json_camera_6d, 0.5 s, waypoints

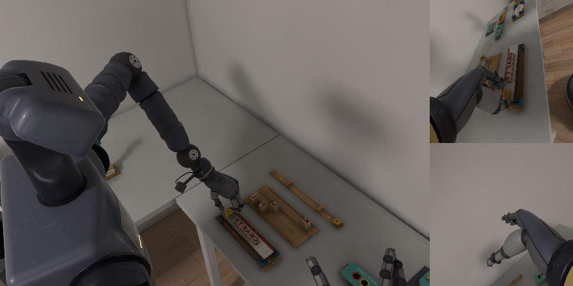R 212 184 618, 8 -70 71, 95 -17 -28, 96, tips 15 -12 123, 21 106 124, 4 106 125, -13 107 122, -28 104 102. L 42 209 1260, 17 74 65, -90 -15 41, 30, tips 15 -24 124, 24 -70 125, 7 -70 125, -10 -40 66, -22 -39 60. Camera 1878, -12 -73 -67
{"right": {"position": [0.212, 0.184, 0.618], "rotation": [-0.312, -0.691, -0.652, 0.946, -0.165, -0.278], "gripper": 0.096, "thumb": [0.015, -0.012, 0.123], "index": [0.021, 0.106, 0.124], "middle": [0.004, 0.106, 0.125], "ring": [-0.013, 0.107, 0.122], "little": [-0.028, 0.104, 0.102]}, "left": {"position": [0.042, 0.209, 1.260], "rotation": [-0.405, 0.650, -0.643, -0.899, -0.153, 0.411], "gripper": 0.030, "thumb": [0.015, -0.024, 0.124], "index": [0.024, -0.070, 0.125], "middle": [0.007, -0.070, 0.125], "ring": [-0.010, -0.040, 0.066], "little": [-0.022, -0.039, 0.060]}}

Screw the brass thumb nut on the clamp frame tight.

{"right": {"position": [0.212, 0.184, 0.618], "rotation": [-0.311, -0.692, -0.652, 0.947, -0.164, -0.278], "gripper": 0.096, "thumb": [0.015, -0.012, 0.123], "index": [0.021, 0.106, 0.124], "middle": [0.004, 0.106, 0.125], "ring": [-0.013, 0.107, 0.122], "little": [-0.028, 0.104, 0.102]}, "left": {"position": [0.043, 0.216, 1.264], "rotation": [0.409, 0.578, -0.706, -0.898, 0.393, -0.198], "gripper": 0.030, "thumb": [0.015, -0.024, 0.124], "index": [0.023, -0.070, 0.125], "middle": [0.007, -0.070, 0.126], "ring": [-0.010, -0.040, 0.065], "little": [-0.022, -0.039, 0.060]}}
